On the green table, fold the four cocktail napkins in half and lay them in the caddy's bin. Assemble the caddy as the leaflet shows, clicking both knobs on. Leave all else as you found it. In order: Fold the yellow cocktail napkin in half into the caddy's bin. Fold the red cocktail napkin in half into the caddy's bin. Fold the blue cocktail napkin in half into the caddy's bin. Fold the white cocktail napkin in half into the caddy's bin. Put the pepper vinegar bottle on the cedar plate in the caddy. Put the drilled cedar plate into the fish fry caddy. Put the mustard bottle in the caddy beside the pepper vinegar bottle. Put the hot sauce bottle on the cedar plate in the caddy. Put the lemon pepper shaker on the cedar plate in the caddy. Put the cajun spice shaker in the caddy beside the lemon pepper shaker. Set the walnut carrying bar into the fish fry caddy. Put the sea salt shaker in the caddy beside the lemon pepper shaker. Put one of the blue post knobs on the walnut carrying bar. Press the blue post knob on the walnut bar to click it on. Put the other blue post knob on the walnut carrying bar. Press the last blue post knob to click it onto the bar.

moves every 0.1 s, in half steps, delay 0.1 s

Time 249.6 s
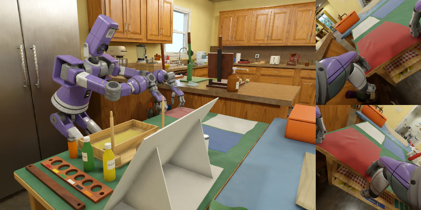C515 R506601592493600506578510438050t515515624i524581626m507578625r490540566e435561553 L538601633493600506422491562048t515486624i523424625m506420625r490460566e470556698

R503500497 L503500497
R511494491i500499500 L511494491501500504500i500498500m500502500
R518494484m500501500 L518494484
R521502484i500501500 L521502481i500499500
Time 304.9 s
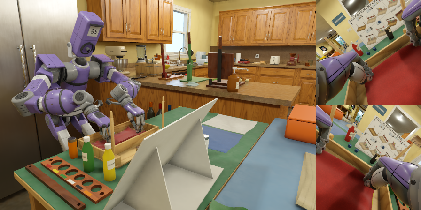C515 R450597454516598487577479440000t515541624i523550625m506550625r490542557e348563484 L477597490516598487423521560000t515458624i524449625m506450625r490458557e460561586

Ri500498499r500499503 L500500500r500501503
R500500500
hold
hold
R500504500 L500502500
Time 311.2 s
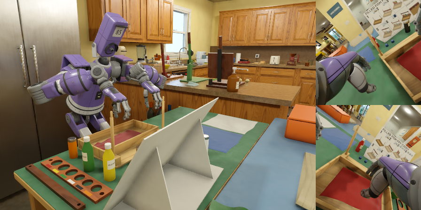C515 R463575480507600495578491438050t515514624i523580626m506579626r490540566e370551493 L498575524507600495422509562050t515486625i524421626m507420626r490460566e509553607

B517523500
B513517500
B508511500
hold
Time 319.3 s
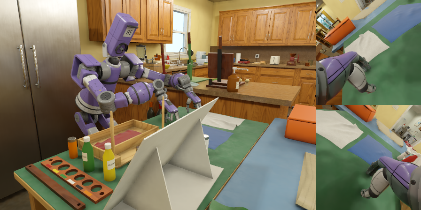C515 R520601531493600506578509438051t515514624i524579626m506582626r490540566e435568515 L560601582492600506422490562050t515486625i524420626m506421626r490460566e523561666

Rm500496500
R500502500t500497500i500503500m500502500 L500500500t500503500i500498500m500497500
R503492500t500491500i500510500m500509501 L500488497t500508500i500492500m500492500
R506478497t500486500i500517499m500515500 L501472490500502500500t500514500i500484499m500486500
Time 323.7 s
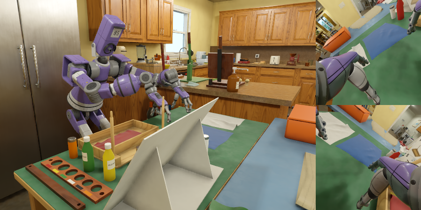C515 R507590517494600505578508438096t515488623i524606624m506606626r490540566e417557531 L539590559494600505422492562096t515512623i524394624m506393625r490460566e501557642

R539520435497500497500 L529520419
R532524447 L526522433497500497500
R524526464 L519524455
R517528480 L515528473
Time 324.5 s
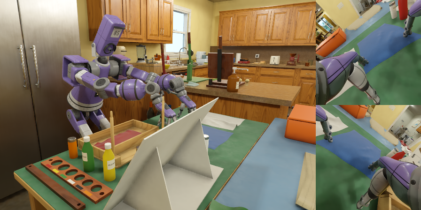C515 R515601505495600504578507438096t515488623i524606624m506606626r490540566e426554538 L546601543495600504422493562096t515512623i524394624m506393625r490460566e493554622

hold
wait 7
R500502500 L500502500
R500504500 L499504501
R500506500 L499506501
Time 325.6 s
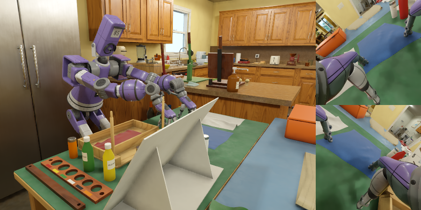C515 R515601505495600504578506438096t515488623i524606624m506606626r490540566e426554538 L546601543495600504422494562096t515512623i524394624m506393625r490460566e493554623

R499506501 L500506500
R499508501 L500506500
R500508500 L500508500m500500501
Rm500499500
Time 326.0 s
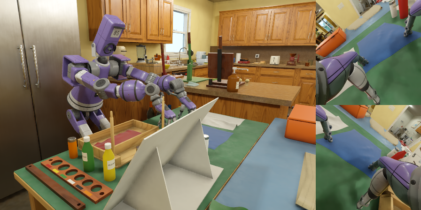C515 R515601505495600503578505438096t515488623i524606624m506607625r490540566e426555538 L545602543496600504422494562096t515512623i524394624m506393625r490460566e493555623

R500508500
R497508503 L497508503
R494508506 L494508506
R490508507 L492506509
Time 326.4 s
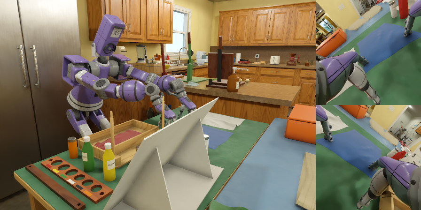C515 R515602505496600503578505438096t515488623i524606624m506608625r490540566e425555538 L545602543496600503422495562096t515513623i524394624m506393625r490460566e493556624

R487506510m501497501 L487506510m500502501
R483506511m501495501 L485506513m500504501
R482506513m501493502 L483506514m500506501
R480506514m501492502 L482506516m500508501
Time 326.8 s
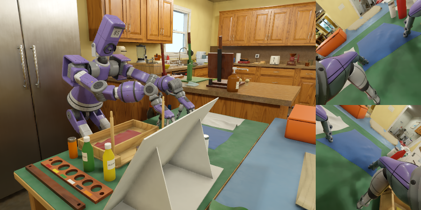C515 R513602507496600503578505438096t515488623i524606624m507612624r490540566e421558535 L543602545496600503422495563096t515513623i524394624m507388624r490460566e495558628

R480506514m500490502 L482506516m500509501
R479508516m500490502 L479506516m500509502
R479508516m500489502 L479506516m500509502
R477506517m500489502 L479506516m499509502
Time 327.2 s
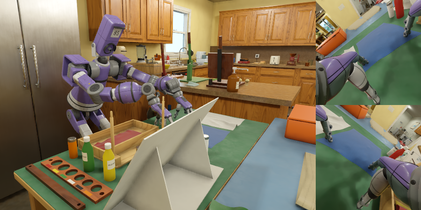C515 R509602510496600502578504438096t515488623i524606624m507610624r490540566e416561532 L539602548496600503422495563096t515513623i524394624m507391625r490460566e496561633

R477508517m500488502 L480506517
R479508516m499489502 L480506517m499509502
R480508514m499489502 L482508516m500509502
R482508513 L482508516m500509502
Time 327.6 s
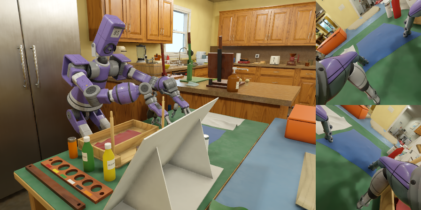C515 R505602513497600502578504438096t515488623i524606624m507608625r490540566e412564530 L536602551497600503422496563096t515513623i524394624m506393625r490460566e497563637

R482508513m499489502 L483506514
R483508511 L485506513m500510501
R486508511 L487508510m500510501
R489508509m500490502 L490508507
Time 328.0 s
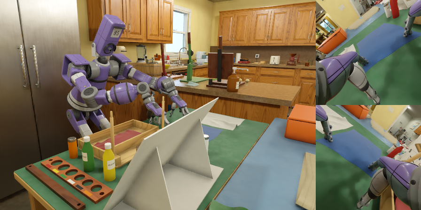C515 R503602515497600502578504438096t515488623i524606624m506606625r490540566e410565529 L533602553497600503422496563096t515513623i524394624m506394625r490460566e498565640

hold
Rm500491502
Lm500507501
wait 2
Lm501507502
Rm500491501
Lm501506502
hold
Lm500506501
hold
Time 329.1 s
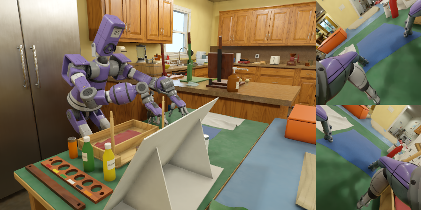C515 R502602515496600502578504438096t515488623i524606624m507606625r490540566e410565529 L532602554496600503422495562096t515512623i524394624m507394625r490460566e498565641

hold
hold
Rm500492501
Lm500505501
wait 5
Rm501492501 Lm501505500
hold
Rm501493501
Lm500504501
R496508504 L494508503
R492508506m500493502 L492508506
R489508509 L489508509
R486508511 L486506511
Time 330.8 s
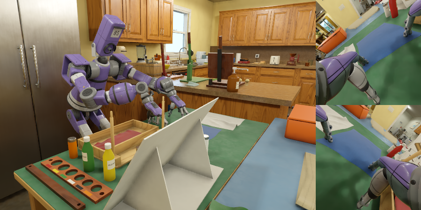C515 R501602516496600502578504438096t515488623i524606624m507608625r490540566e409566529 L531602555497600503422496562096t515512623i524394624m506391624r490460566e498565642

R485508513 L485506513m500508502
R482508513 L485506513m500509502
R480508514m499490501 L483506514
R480508514 L482508516m500509502
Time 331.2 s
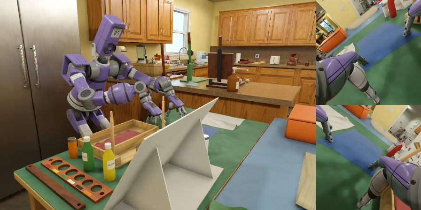C515 R498602519497600502578504438096t515488623i524606624m507608625r490540566e406567528 L528602557496600503422495563096t515512623i524394624m507392625r490460566e498567644

R479508516m499490501 L480508517m500509502
R479508516 L479506516m500510502
R477508517 L477506517
R477506517 L476508519m500510502
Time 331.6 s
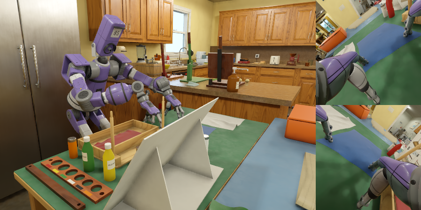C515 R494602522496600502578504438096t515488623i524606624m506606625r490540566e403569527 L525602560497600503422496563096t515512623i524394624m507393625r490460566e498568648

R476506519 L475508520
R475508520 L475506520
R475508520 L476506519
R475506520 L476508519
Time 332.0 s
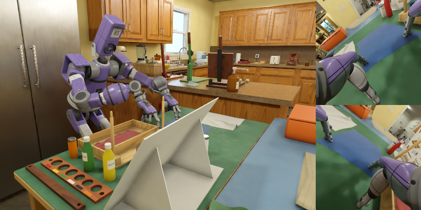C515 R490602525497600502578504438096t515488623i524606624m506605625r490540566e400571526 L520602564497600503422496562096t515512623i524394624m507394626r490460566e498570651

R475506520m501493502 L475508520
R475506517 L475506520m499509501
R473506519 L473506521m499508501
R475508520m500493501 L475506520
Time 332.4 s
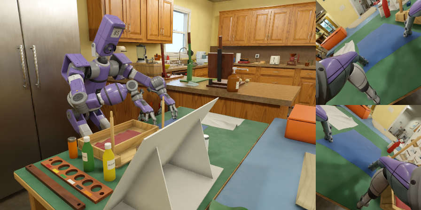C515 R485602529496600502578504438096t515488623i524606624m507607626r490540566e396572525 L515602567497600503422496563096t515512623i524394624m506395626r490460566e498571655

R475506520 L475506520
R475506520 L476506519
R476506519 L476506519m500506501
R476506519m499492501 L476506519
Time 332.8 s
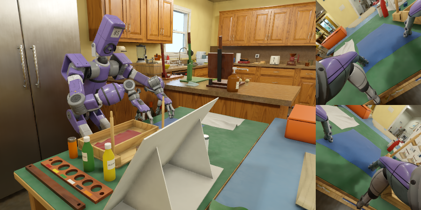C515 R480602533496600502578504438096t515488623i524606624m507606625r490540566e393574525 L511602571496600503422496562096t515512623i524394624m506395626r490460566e498572658

R476506519 L476506519
R477506517 L476506519
R477506517 L477506517m500505501
R477506517 L479506519
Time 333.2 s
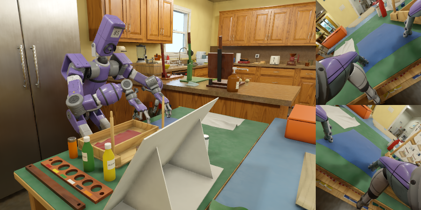C515 R476602536496600502578504438096t515488623i524606624m506606625r490540566e390575525 L507602574497600503422496562096t515512623i524394624m506394625r490460566e498573661

R479506516 L480506517
R479506516m500494501 L480506517
R480506514 L480506514m500506501
R483506514 L482506513
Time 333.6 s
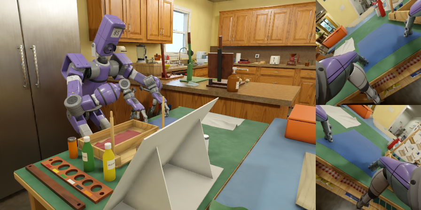C515 R472602539496600502578504438096t515488623i524606624m506606625r490540566e388576525 L503602577496600503422496562096t515512623i524394624m506393625r490460566e497574663

R485506513 L483506511
R486506511 L486506511
R487506510 L487506510
R489506509 L490506510
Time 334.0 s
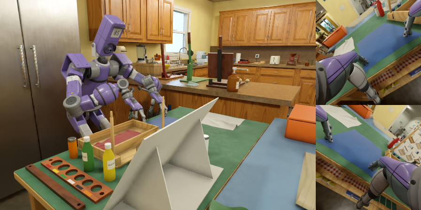C515 R470602541496600503578505438096t515488623i524606624m506606625r490540566e387576525 L501602579496600503422495562096t515512623i524394624m506393625r490460566e497575664

hold
Lm500508501
Rm500494502
hold
L496506501
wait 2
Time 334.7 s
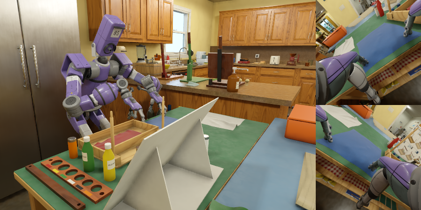C515 R469601541496600502578504438096t515488623i524606624m506606626r490540566e387576525 L500602580496600503422495562096t515512623i524394624m506394625r490460566e497575665

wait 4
R496508504m501494501 L497506503
R490508507 L492506506
R486506511 L486506511
R485506513m500492501 L482506513
R483506514m500491501 L480506514
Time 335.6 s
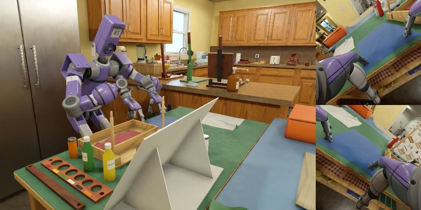C515 R468602542496600502578504438096t515488623i524606624m507608625r490540566e386577525 L498602581496600503422495562096t515512623i524394624m507394625r490460566e497575666

R480506514503500503500 L480506514m499507502
R480506514 L480506517
R480506514m499492501 L480506517
R482506516 L482506516
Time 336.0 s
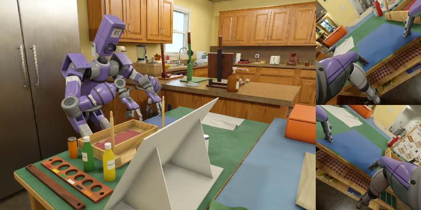C515 R465602545497600503578504438096t515488623i524606624m507607625r490540566e384578525 L495602584496600503422496563096t515512623i524394624m506392625r490460566e496576668

R483506514 L482506513
R487506510 L487506510
L492506506m500509501
Lm501510501
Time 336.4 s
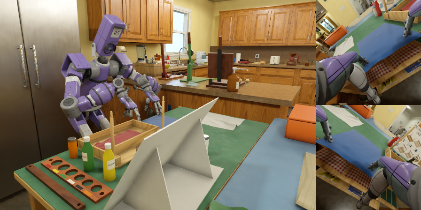C515 R462602547496600503578504438096t515488623i524606624m506606625r490540566e383578525 L492602586497600503422496562096t515512623i524394624m506392625r490460566e496576669

hold
hold
Rm500493502
hold
Lm500508502
hold
Rm500494501
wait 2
R500498500499500499500t500508502i500497501 L500496500499500499500t500497501i500503501m500504501
R501490499496500496500t500514502i500492501m500491500 L501488499496500496500t500492501i500508501m500501500
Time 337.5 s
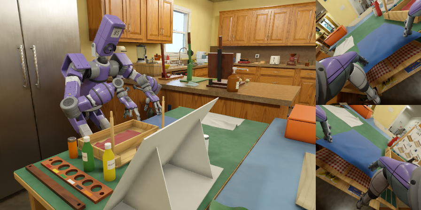C515 R462602547497600503578504438096t515488623i524606624m506606625r490540566e383578525 L492602586497600503422496562096t515512623i524394624m506394626r490460566e496576669

R504484496493500490500t500517501i500489501m500489499 L504484496493500490500t500488501i500511501m500497499
R507486493490500487500t500512500i500488500m500490499 L506488494490500487500t500489501i500512500
R504494490487500485500t500510500i500489500m500488500 L506494494487500485500t500488500i500511500
R503500489486500480500i500489500m500488500 L507500496484500482500t500488500i500511500
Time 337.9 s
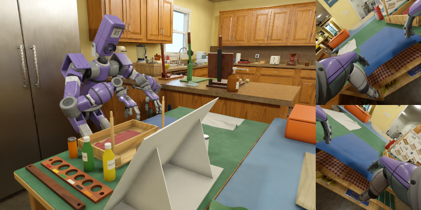C515 R463599546504600496578495438071t515506624i524592625m506592625r490540566e381578524 L493599585504600497422505562084t515500625i524408626m506394625r490460566e496576670

R498504487483500477500i500494500m500493500 L506504497483500477500t500489500i500511500
R498504487480500475500t500507500i499500500m500501500r500500499 L506504497480500475500t500498500i500501500m500504500
R500506489479500473500t500501500i500499500m500498500r501500500 L506506497479500473500t500494500i500502500m500509501r500500498
R500510492479500473500t500503500i500495500m500496500r500500501e462510505 L506510497479500473500t500497500i500502500m500505500r500500499e486512528
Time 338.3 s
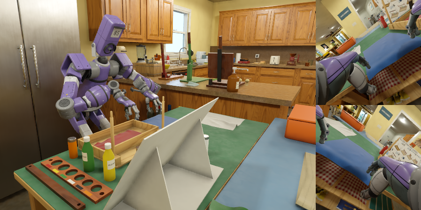C515 R464599543520597484576474440057t515513625i523586626m506585625r490540566e374580525 L495599583520597484424526560068t515490625i524417626m506396625r490460566e493579676

R501516496479500473500i501496500r500500501e465514507 L504516496479500473500i500504500m500507500
R503518497480500475500i500496500e469518512 L504518496480500475500t500499500m500510500r500500501
R506524497481500476500t500504500i500499500m500498500r500500499e473520516 L506524497480500478500m500512500
R508526494484500479500t500500499i500498500m500499500 L507526496483500480500m500512500
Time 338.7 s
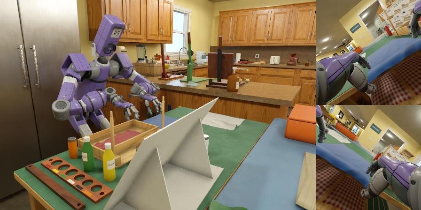C515 R465602541537588470569452445051t515514625i524581626m506580625r490540567e367584527 L497602582537588470431548555057t515486625i524420626m506407626r490460566e490583681

R513524490487500485500t500503500i500498500m500498500 L511524491487500485500m500511500
R517518486490500487500t500498500i500499500m500501500 L517518486490500487500t500497500i500503500m500499500
R524508481m500501500 L524510481t500499500i500501500m500501500
R525504480m500501500 L527504479t500501500m500502500
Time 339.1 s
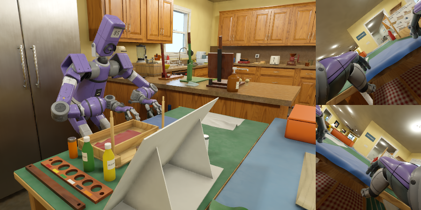C515 R468606539546580463563441450048t515515625i524579626m506579625r490540566e366586529 L500606580546581463437559550051t515485625i524422626m506416626r490460566e487585682

R517500486 L518498484t500501500i500499500m500506500
hold
hold
hold
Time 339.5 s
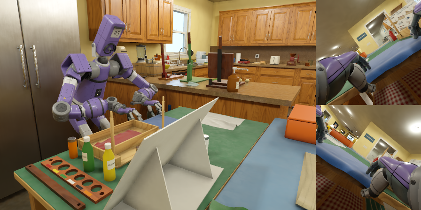C515 R471606536546580463563440450050t515514625i524579626m506580625r490540566e367586529 L503606577546580463437559550049t515486625i524421626m506420626r490460566e488585680

R500500500
hold
R501498499 L501500501
R504494499501500501500 L504496499
R506492497503500503500 L506492497501500501500
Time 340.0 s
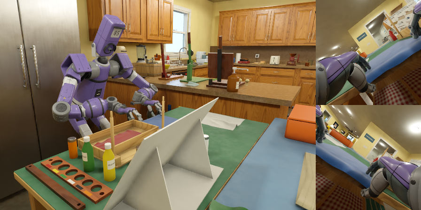C515 R471606536546581463563441450050t515514625i524579626m506580625r490540566e367586529 L503606577546580463437559550049t515486625i524421626m506421626r490460566e488585681

R506490497503500503500 L504490496503500503500
R504490496503500503500 L504490496504500504500
R504488496503500506500 L504488496504500504500
R504488496504500507500 L506488497506500506500
